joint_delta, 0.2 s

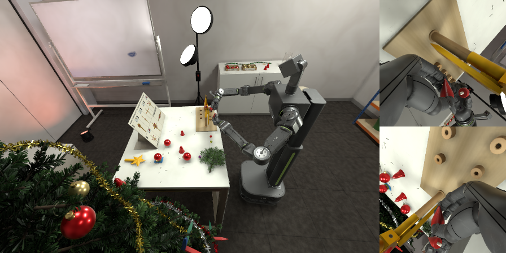R joints 52 40 -47 90 106 -53 117, 592 -65 1113, 14 97 22, 25 18 -95, 13, tips 12 26 104, 20 51 106, 4 53 105, -9 36 47, -18 35 43. L joints 56 49 -63 106 98 -29 135, 555 39 1117, 25 -93 28, -32 19 93, 13, tips 13 -27 104, 20 -52 105, 5 -54 105, -9 -35 47, -18 -35 43. Torso joints 788. Base. Camera 533 1069 1916, 17 -73 -66, -98 -17 -7

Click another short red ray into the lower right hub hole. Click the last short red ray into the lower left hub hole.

R482474515482551514556487t503520493i498489496m500489495r500499500l500500500 L445512548495601533494487t502481493i498511496m500510496r500500500l500501501 B500500500
